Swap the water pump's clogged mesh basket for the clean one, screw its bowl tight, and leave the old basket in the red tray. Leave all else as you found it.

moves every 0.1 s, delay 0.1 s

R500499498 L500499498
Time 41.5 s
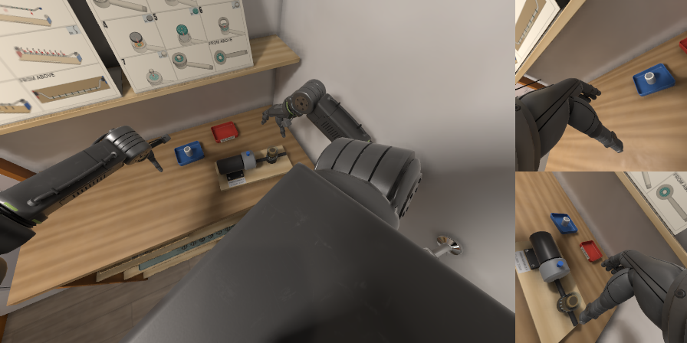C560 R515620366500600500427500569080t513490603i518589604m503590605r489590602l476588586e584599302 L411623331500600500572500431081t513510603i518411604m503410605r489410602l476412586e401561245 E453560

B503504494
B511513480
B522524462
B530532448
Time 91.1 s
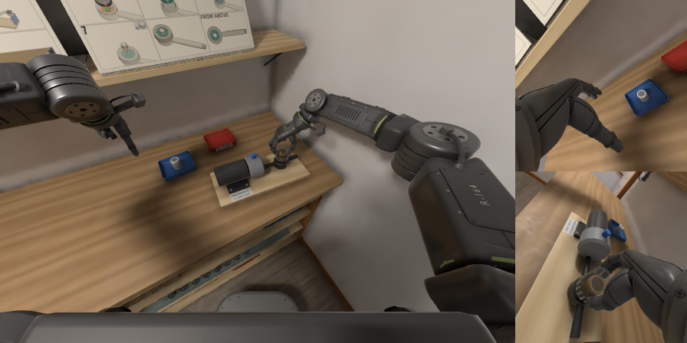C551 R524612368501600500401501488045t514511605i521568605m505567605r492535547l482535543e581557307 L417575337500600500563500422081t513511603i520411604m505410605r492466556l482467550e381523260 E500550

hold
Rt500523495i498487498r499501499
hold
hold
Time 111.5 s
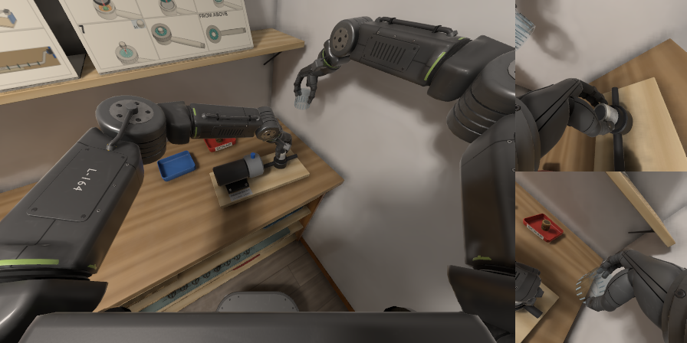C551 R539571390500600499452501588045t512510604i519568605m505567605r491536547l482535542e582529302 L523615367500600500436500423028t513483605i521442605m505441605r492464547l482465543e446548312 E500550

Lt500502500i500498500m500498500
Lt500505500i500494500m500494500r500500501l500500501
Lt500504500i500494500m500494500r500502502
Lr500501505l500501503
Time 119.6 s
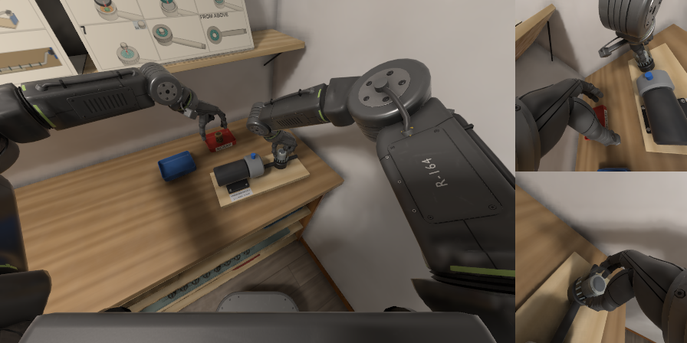C551 R523614367500600500593500538046t513510605i521569606m505568606r491536547l482535542e550535310 L465587364500600500436500423070t513502605i520419605m506420605r492466556l483467550e398537292 E500550

R500500499500478500500t500499500i500501500m500501500
R501500499500460500500t500498500i500501500m500501500
R501499499500445500500t500494500i500505500m500505500r500500501l500500501e549494496
R501499498499435500500m500505500r500499503l500499503e567507494
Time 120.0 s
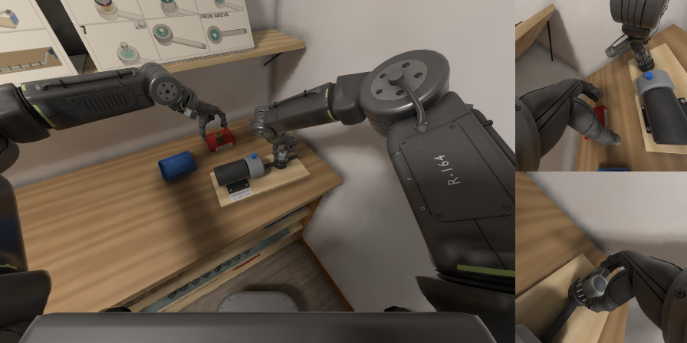C551 R523614367501600500578499563050t513508604i521571606m505571606r491536547l482535542e553532309 L465587364500600500436500423070t513502605i520419605m506420605r492466556l483467550e398537292 E500550

R501498498500429501500t500497500i499502500m500503500r501497504l501497503e575518491
R501498499500427501500r500499504l500499503
R501498499501428501500t500501500l500500502e559518484
R501498499501430501500m500499499r500500502l500500502
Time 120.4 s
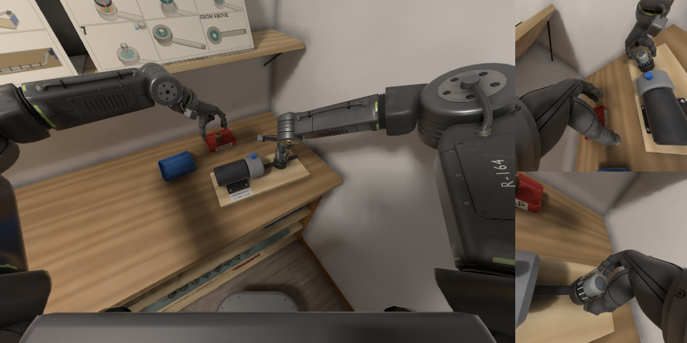C551 R523614367501600499508501600058t513504604i520574606m505574606r492534551l482533546e575535307 L465587364500600500436500423070t513502605i520419605m506420605r492466556l483467550e398537292 E500550

R502498499501436501500r500500502
R502497501501443502500l501500501
R501497501502448502500r500500502l501500501
R500498501501447502500l501500501
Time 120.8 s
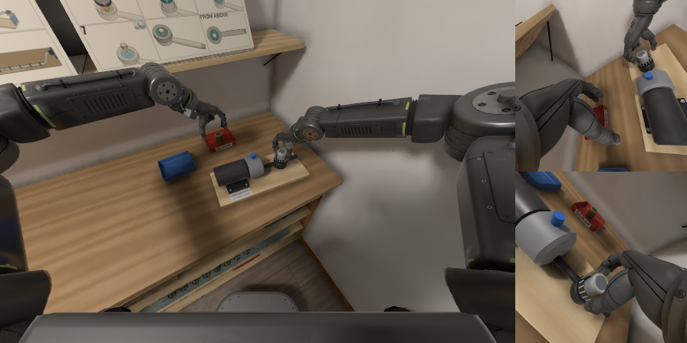C551 R523614367502600499438502579057t513505604i520574606m505574605r491534553l482533548e587539303 L465587364500600500436500423070t513502605i520419605m506420605r492466556l483467550e398537292 E500550

R501498501501444501500r500500502l500500501
R501499500500438501500l500500501e481542510
R500499499500432502500l500500501
R499499498500439502500t500505500i500496500m500495500l500500501
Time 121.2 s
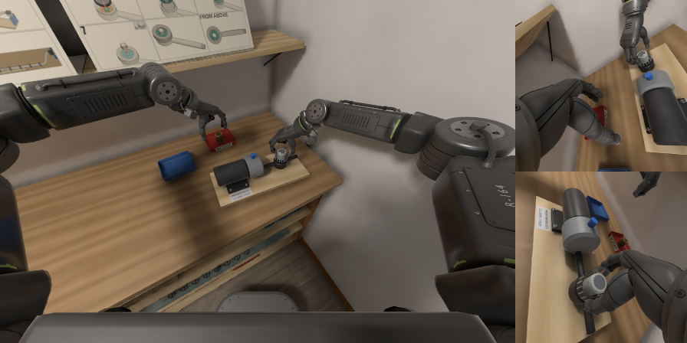C551 R524614368503600500403503524056t513505604i520574606m505574605r491534555l482533549e588552304 L465587364500600500436500423070t513502605i520419605m506420605r492466556l483467550e398537292 E500550

R498498497500457503500
R499498497500475501500t500505500i500496500m500495500
R500498497500486500500t500505500i500496500m500501500
R500499498500491500500t500499500i500495500m500501500
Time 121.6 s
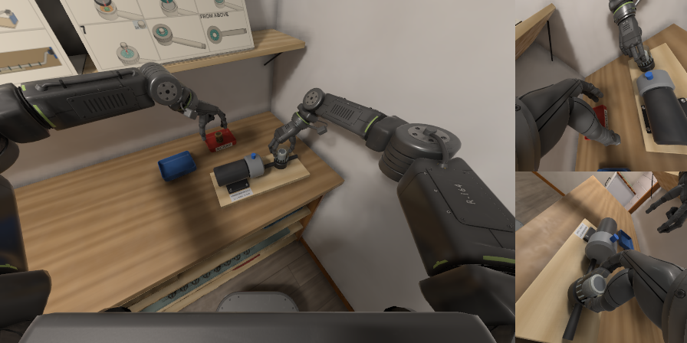C551 R523613367500600500403500475049t513508605i520570606m505569605r491534555l482533550e576559308 L465587363500600500436500423070t513502605i520419605m506420605r492466556l483467550e398537292 E500550

R500499498500494500500
R500499499500506499500t500507500i499498500m500496500
R501500499500526499500t500516498i499495499m500492499r500500498l501500498e526493493
R502500499501546499500t500523496i499492499m500490498
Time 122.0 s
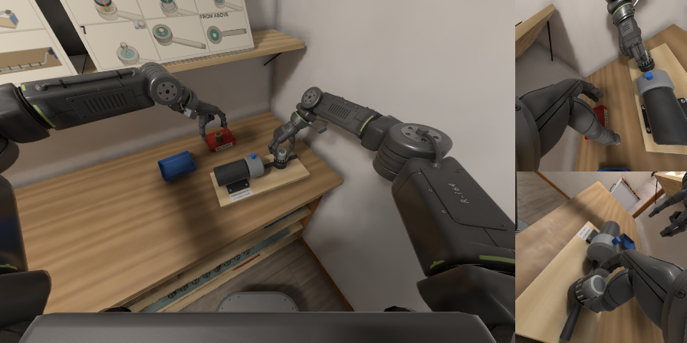C551 R523613367500600500403500474048t513508605i520568606m505569605r491534555l482533550e573559309 L465587363500600500436500423070t513502605i520419605m506420605r492466556l483467550e398537292 E500550

R502499498501561500500t501521497r500500498
R501499498501564501500t501521497i499489499m500489498r500500498l501500498e538468483 Le502502502
R500499498501559502500t501519497r500500498
R500499498501553502500r500500498l500500498
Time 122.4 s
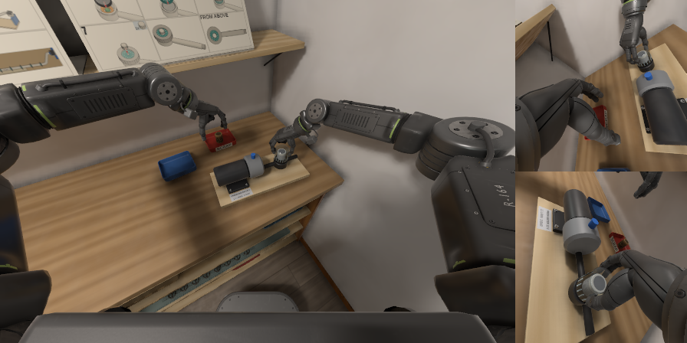C551 R523613368502600500412502548045t513511605i521569605m505569605r492534552l483533547e589549303 L465587364500600500436500423070t513502605i520419605m506420605r492466556l483467550e398537292 E500550

R500499497501549502500e493460499
R500500497500548501500r500500498l500500498e494483501
R500499498500549501500e496505503
R500499499501554501500
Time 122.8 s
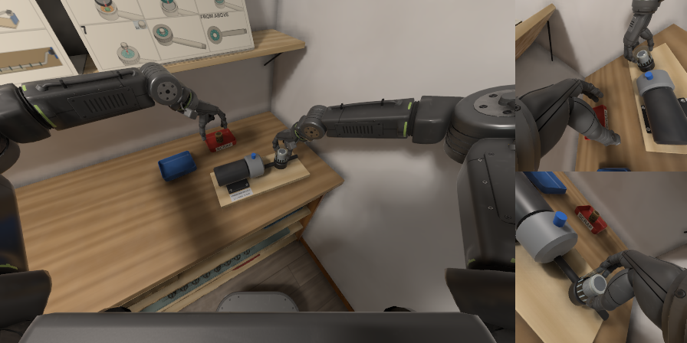C551 R523614367501600499445501584045t512511604i521568605m505569605r492534550l482533545e589539302 L465587364500600500436500423070t513502605i520419605m506420605r492466556l483467550e398537292 E500550

R501499499502562501500t503519497r500501498l500501499
R501499499502569500500e461502517
R500500499501573500500e446494519
R500500498501575499500e429483518
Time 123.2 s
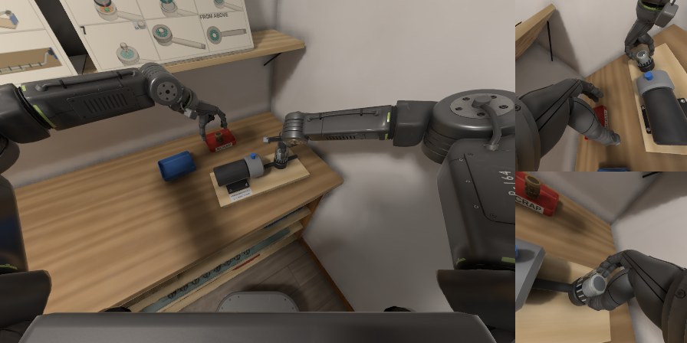C551 R523614367500600499514501599045t513511605i521568605m506569605r492535549l482534544e583542305 L465587363500600500436500423070t513502605i520419605m506420605r492466556l483467550e398537292 E500550

R501500498500575499500r500501499l500501499e421482514
R501499498501566499500e428487508
R500498498501546499500e448494503
R500498498500526499500t501512499i499494500m500494499e467498501
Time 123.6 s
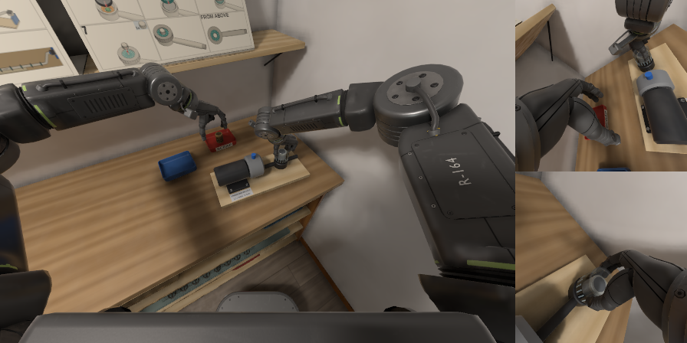C551 R524614367500600500582500558045t513511605i521568606m506568605r492536548l482535543e561536310 L465587364500600500436500423070t513502605i520419605m506420605r492466556l483467550e399537292 E500550

R501499498500514500500t500501500i500499500m500499500l500499501
R501499498500501500500t500499500i500501500m500501500r500499500e491495499
R501499498500480500500t500499500i500502500m500502500e507488497
R501499498500458499500t500499500i500502500m500502500e529489496
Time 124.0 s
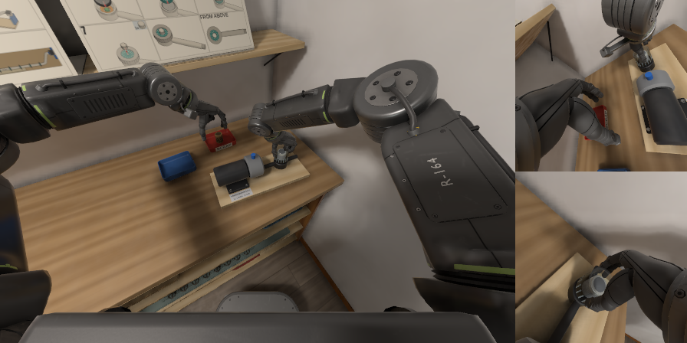C551 R523614367500600501589500546048t513509605i521569606m506570605r492535548l481534544e552535310 L465587363500600500436500423070t513502605i520419605m506420605r492466556l483467550e398537292 E500550

R501499498499441500500t500498500i500503500m500503500e553498495
R501500498499432500500t500495500i500504500m500504500r500500502l500500501e568510492
R501499498500428501500t499496500i499503500m500503500r500499503l501498502e572517488
R501499498501427501500t499498500m500501500l501499504
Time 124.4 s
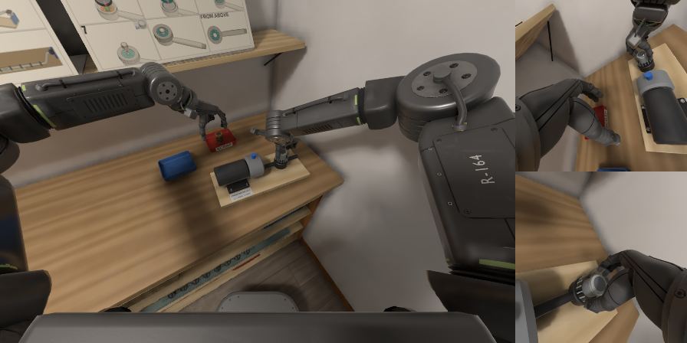C551 R523614367501600499541501591055t513506605i521573606m506573605r492535549l481534544e566533309 L465587364500600500436500423070t513502605i520419605m506420605r492466556l483467550e398537292 E500550

R501498499501428501500r500499505
R501499498501432501500l500500503
R501498499501439501500l500500502
R501498501502446502500r500500502
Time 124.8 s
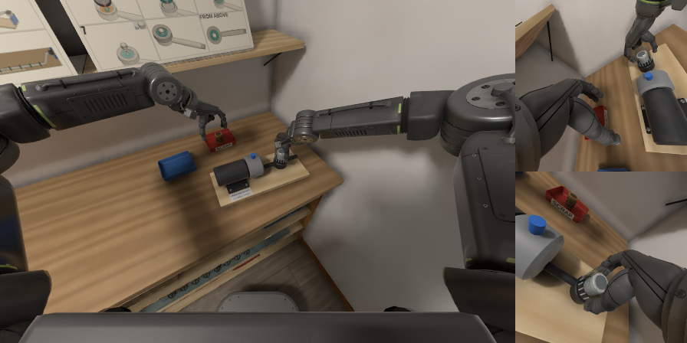C551 R523614367502600498461502592057t513505605i520574606m506574605r492534554l482533548e584537304 L465587364500600500436500423070t513502605i520419605m506420605r492466556l483467550e398537292 E500550

R500497502502450502500l500500501
R500498501501448501500l500500501
R501499500500443501500
R501499499500436501500e476542512
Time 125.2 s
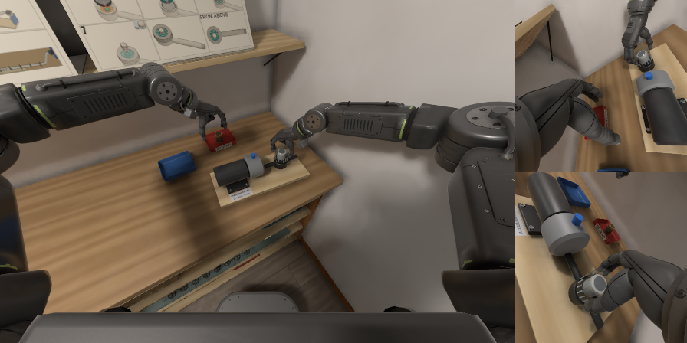C551 R523614367502600500415502553057t513505605i520574606m506574605r492534555l482533550e589545303 L465587364500600500436500423070t513502605i520419605m506420605r492466556l483467550e398537292 E500550

R500499498500432502500m500498500
R498498498500444503500t500504500i500497500m500495500
R498499497500463502500
R499499497500479501500i500497500m500495500
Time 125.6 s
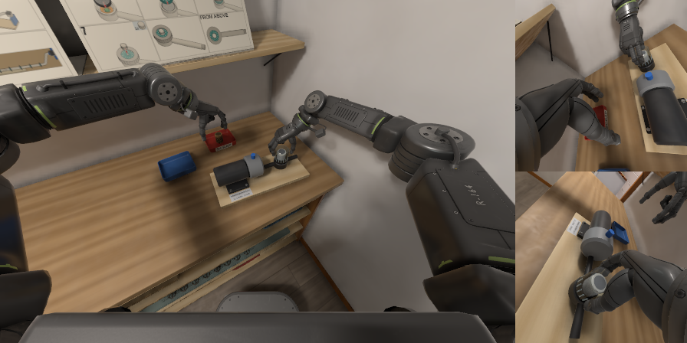C551 R523614367500600500401500485053t513506605i520573606m506571605r492534555l482533550e580558307 L465587363500600500436500423070t513502605i520419605m506420605r492466556l483467550e398537292 E500550

R500499497500487500500t500504500i500496500m500495500
R501499498500492500500t500499500m499500500
R501500499500495499500i500496500
R501500499501497499500i500496500m500501500
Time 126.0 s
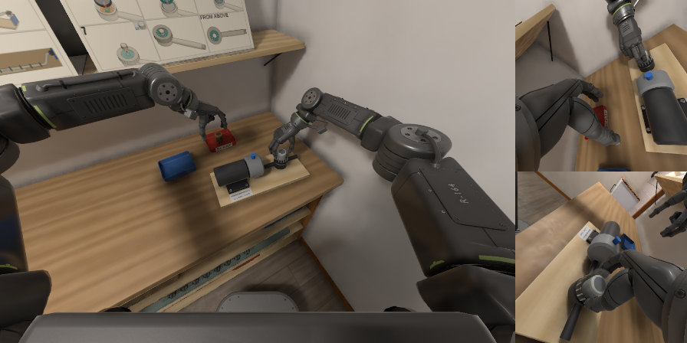C551 R523614367499600500405499470049t513507605i520569606m505569606r492534555l482533550e573559309 L465587363500600500436500423070t513502605i520419605m506420605r492466556l483467550e398537292 E500550

Rt500505499i500498499m501496499
Rt500513499i499495499m500492498r500501498l501500498
R501499498500500500500t501520498i499491499m500489498r500500497
Rt501519498m500490498
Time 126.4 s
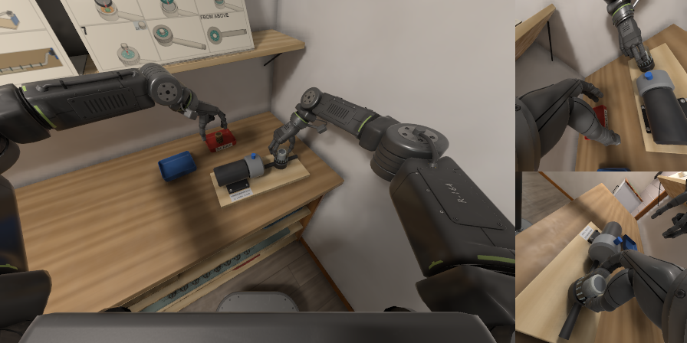C551 R523614367500600500405500468046t513510604i520568605m505568605r492534554l482533548e572560309 L465587363500600500436500423070t513502605i520419605m506420605r492466556l483467550e398537292 E500550

Rt501520497i499488499m500488498r500500498l501500498
R500499498500507500500r500500498
R501499498500524500500r500500498l500500498e526495493
R501500499500543500500r500500498l500500498
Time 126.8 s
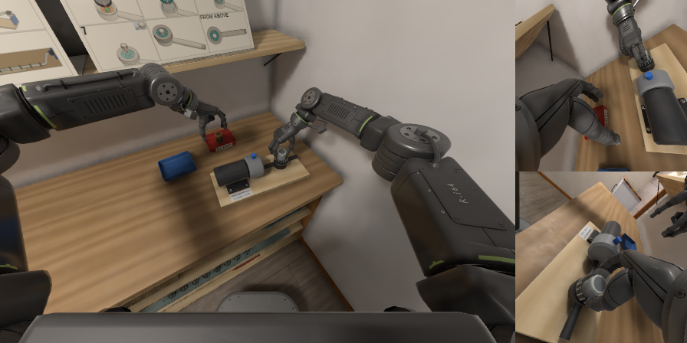C551 R523614367500600500404500473045t512509605i520567605m505567605r492534552l483533547e573559309 L465587363500600500436500423070t513502605i520419605m506420605r492466556l483467550e398537292 E500550

R502500499501559500500e548479483
R502499498501565501500r500500498l500500498
R501499498501561502500
R501499498501554503500e505453494
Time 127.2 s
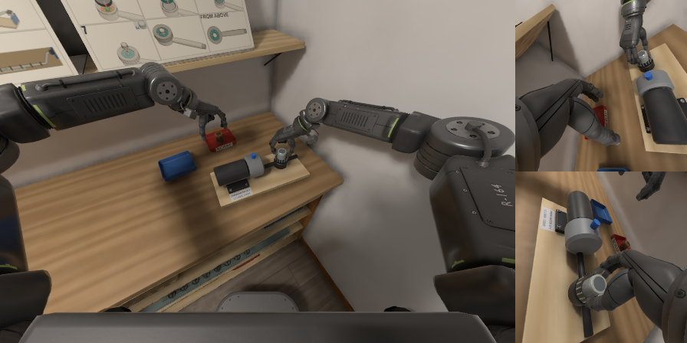C551 R523614368502600500411502545045t513510605i520567605m505567605r492534549l482533544e589549303 L465587364500600500436500423070t513502605i520419605m506420605r492466556l483467550e398537292 E500550

R501500498501550502500r499501499l500501499e492456499
R501500497500548501500e491474501
R501500497500547501500e494498503
R501500498501550501500
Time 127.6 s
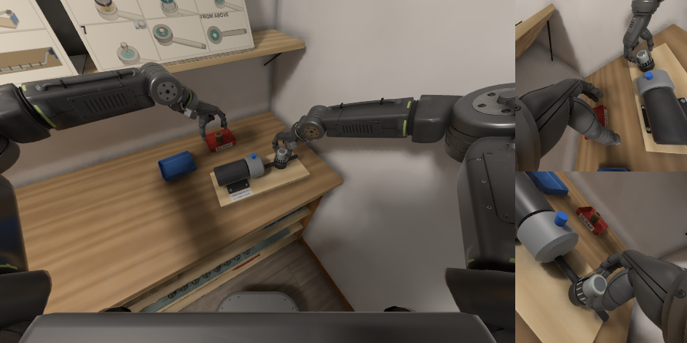C551 R523614367501600499443501582045t511510604i520568605m505568606r491534548l482534543e588539302 L465587364500600500436500423070t513502605i520419605m506420605r492466556l483467550e398537292 E500550

R501499498501558500500t504519497m500487497r500501499l500501499
R501499498501566500500
R501500498501572500500e452503519
R500500498501574499500e437492518
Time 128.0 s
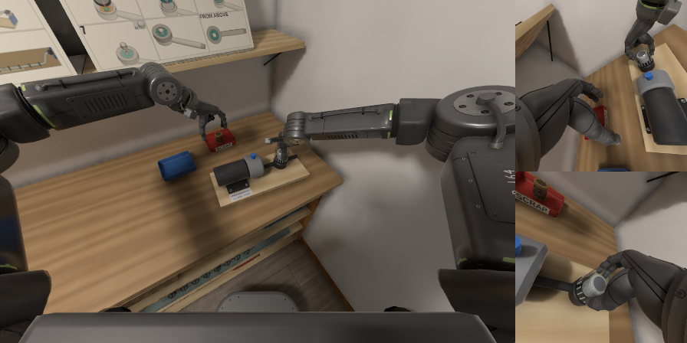C551 R523614367499600499508501600045t513511605i520568606m505568605r492535547l482535543e583541305 L465587363500600500436500423070t513502605i520419605m506420605r492466556l483467550e398537292 E500550

R500500498501575499500e425485515
R500499498500570498500e423487510
R500499498500551499500e441492505
R500499498500531499500t500514498i499492499m500492498r500501500
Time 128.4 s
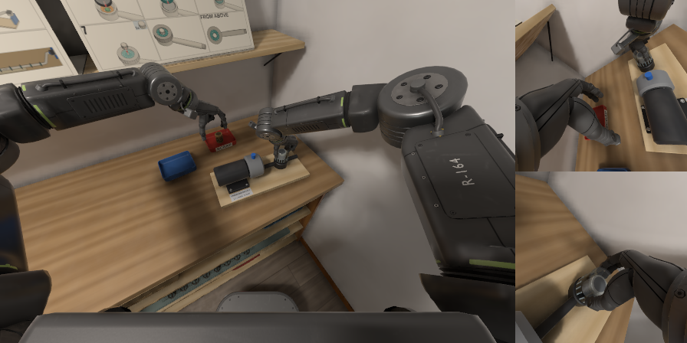C551 R524614367500600500583500556045t514510605i520568605m505567605r492535547l482535543e557536310 L465587364500600500436500423070t513502605i520419605m506420605r492466556l483467550e398537292 E500550

R500499498500517499500t500504500i500498500m500498500r500501500e478499499
R500499498500507500500t501500500i500501500m500501500r500499500
R500499498500486500500t500499500i500502500m500502500r500499500e501490498
R500499498500464500500t500499500i500502500m500502500
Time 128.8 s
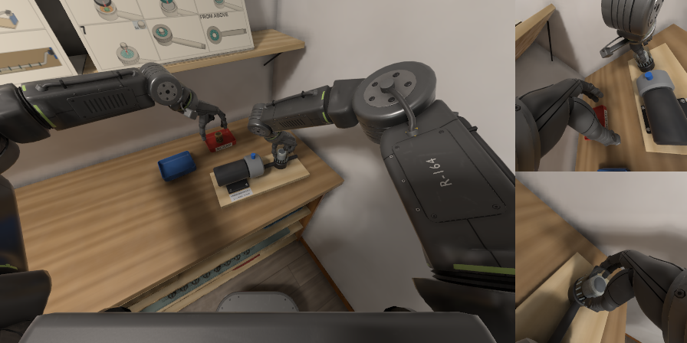C551 R523614367500600500588500547048t514509605i521570606m505569605r492535547l482535542e553535310 L465587363500600500436500423070t513502605i520419605m506420605r492466556l483467550e398537292 E500550

R501500498499445500500t500498500i500502500m500502500e547494495
R501500498499435500500t500495500i500504500m500504500r500500501l500500501e566508493
R501499498500429500500t499496500r500500503l500499504e571516490
R501499498501427501500t499498500m501502500r500499503l500499503e567519486
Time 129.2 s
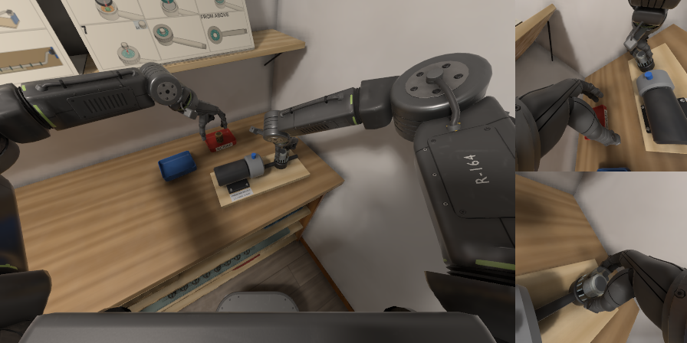C551 R523614367500600499547501588054t514506605i521573606m505573605r492535548l482535543e565533309 L465587364500600500436500423070t513502605i520419605m506420605r492466556l483467550e398537292 E500550

R501498498501428501500r500499505l501499505
R501499498501430501500i499500500
R501498499501437501500r500500504l500499503
R502497501502445501500r500500502l500499502
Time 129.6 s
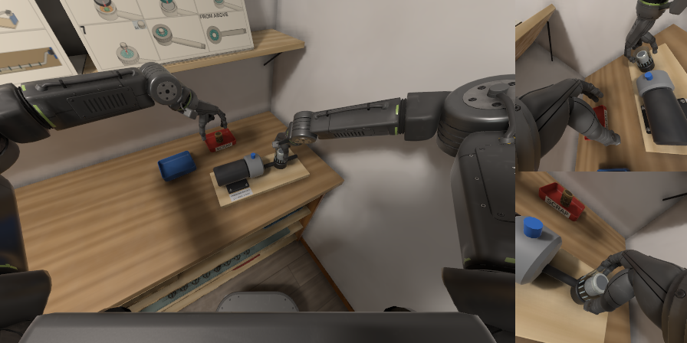C551 R523614366502600498457502590057t513505605i520574605m505574605r492534553l482533548e586537303 L465587364500600500436500423070t513502605i520419605m506420605r492466556l483467550e398537292 E500550

R501497502502450502500r500500502l500500501
R501498502501448501500l500500501
R501499500500444501500e498547505
R501499499500438501500
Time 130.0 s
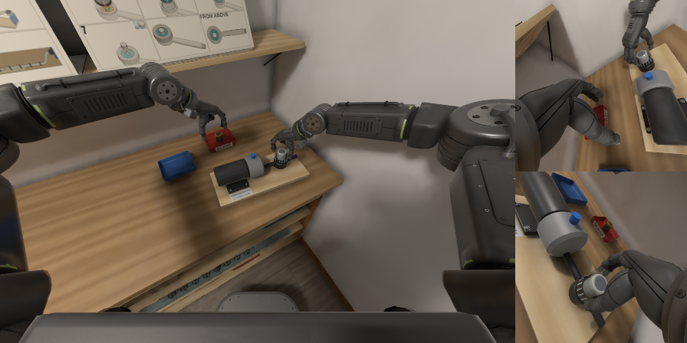C551 R523614367502600500418502557057t513505605i520574605m506574605r492534555l482533550e589544303 L465587364500600500436500423070t513502605i520419605m506420605r492466556l483467550e398537292 E500550

R500499499500432502500
R498499498500439503500t500505500i500496500m500495500
R498499497500457503500
R499499496500475501500i500496500m500495500
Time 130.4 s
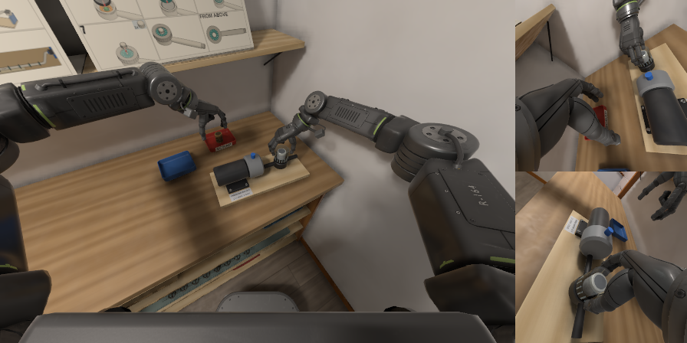C551 R523614367500600500401500488053t513507605i520572606m506572606r492534555l482533550e580557307 L465587363500600500436500423070t513502605i520419605m506420605r492466556l483467550e398537292 E500550

R500499497500486500500t500504500i500496500m500495500
R500499498500491499500t499499500i500495500m500499500
R500499499500494499500
R501499499500506499500t499504500i500499500m500498499e503496499
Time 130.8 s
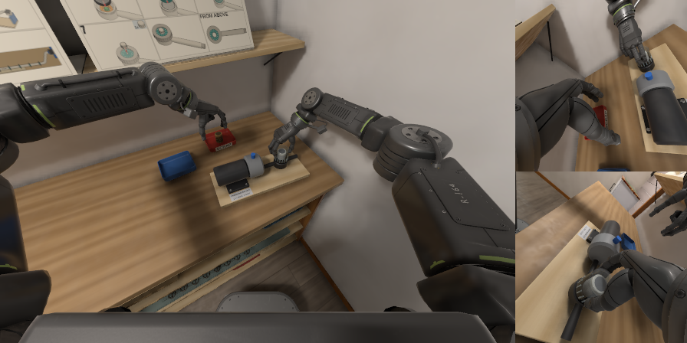C551 R523614367500600500404500471048t513508605i520568606m505569606r492534555l482533550e573560309 L465586363500600500436500423070t513502605i520419605m506420605r492466556l483467550e398537292 E500550

R501500499501526499500t500513499i500496500m500494499r500500498l501500499
R502500499501546500500t501521497i499493499m500491498l501500498e545487486
R502500498501561500500t502521497i499491499m499490498r500500497
R501499498501564502500t502521497i499489499m499488498l501500498
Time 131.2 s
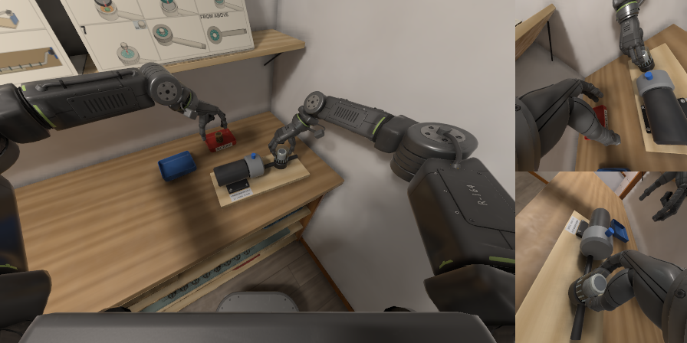C551 R523614368502600500401502512045t513511605i520569605m506569605r492534553l482533548e584555306 L465586364500600500436500423070t513502605i520419605m506420605r492466556l483467550e398537292 E500550

R500499498501559502500t501519497r500500498l501500498e520460489
R500499498501552503500r500500498
R500499497501548502500i499489498r500500498l500500498e492457499
R500500497500547501500e491476501
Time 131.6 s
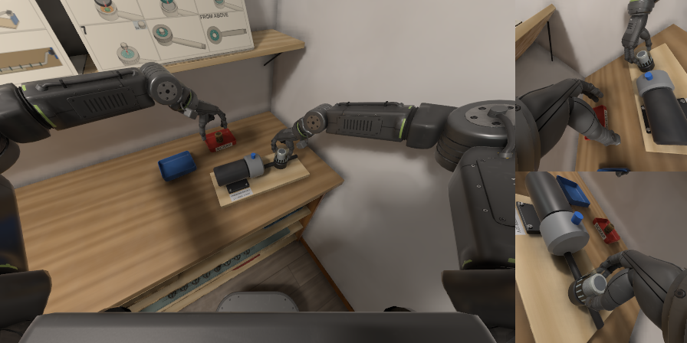C551 R523614368501600500429501570045t513511605i520568606m505568606r492534551l483533546e588541303 L465587364500600500436500423070t513502605i520419605m506420605r492466556l483467550e398537292 E500550

R500500497500547501500m500488497r500500498l500500498e494499503
R501499498501551501500
R501499499501559501500
R501499499501567500500t504519497i498488499r500501498l500501499e465506516
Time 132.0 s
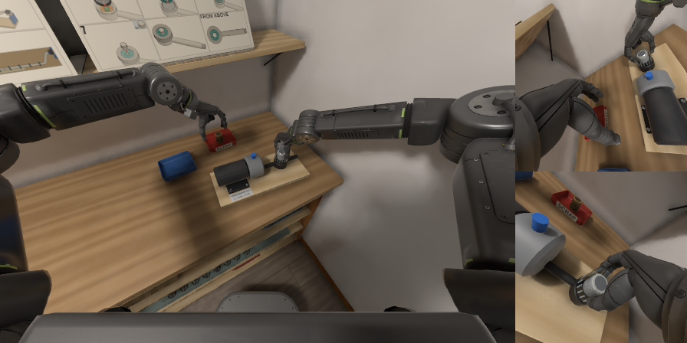C551 R523614367501600499471501596045t512511605i520569605m505569605r492533549l482533545e587540303 L465587363500600500436500423070t513502605i520419605m506420605r492466556l483467550e398537292 E500550

R500499499501572500500e451503519
R500500498501574499500e436492518
R500500498501575499500e425486514
R500499498501569499500e425487509
